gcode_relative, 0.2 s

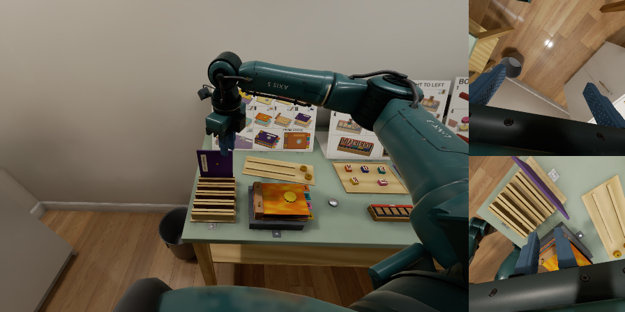R 502 -170 194, 1 0 -100, 59 -80 1, 22. L 321 329 415, 0 0 -100, 0 100 0, 110. Base. Head -22 42. Camera 107 -31 542, 69 -28 -67, -37 -93 0

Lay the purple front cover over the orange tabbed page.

T1 G91 G1 X12.8 Y7.6 Z5.2 A-0.4 B0.3 C7.9 S22.0
